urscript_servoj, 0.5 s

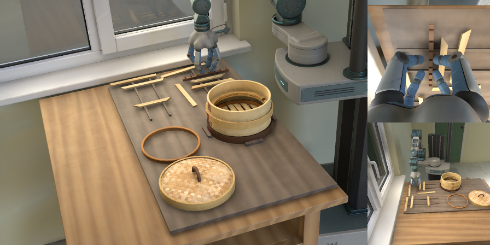R joints 78 -79 20 123 0 37 -56, 417 -157 60, -1 0 -100, 55 84 0, 36, tips 0 -28 157, 28 0 157, 0 27 157, -27 0 157. Torso joints 582. Base. Camera 622 1754 1045, -4 -84 -54, -99 11 -8
servoj([1.3678, -1.3853, 0.3461, 2.1475, -0.0010, 0.6531, -0.9714])
rq_move(197)
set_thumb([0.000, -0.028, 0.157])
set_index([0.028, 0.000, 0.157])
set_middle([0.000, 0.027, 0.157])
set_ring([-0.027, 0.000, 0.157])
set_torso([0.582])
set_base([0.000, 0.000, 0.0000])

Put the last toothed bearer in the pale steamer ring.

servoj([1.3609, -1.3773, 0.4032, 2.1535, 0.0002, 0.5871, -0.9719])
set_thumb([0.000, -0.028, 0.158])
set_middle([0.000, 0.028, 0.157])
set_ring([-0.028, 0.000, 0.157])
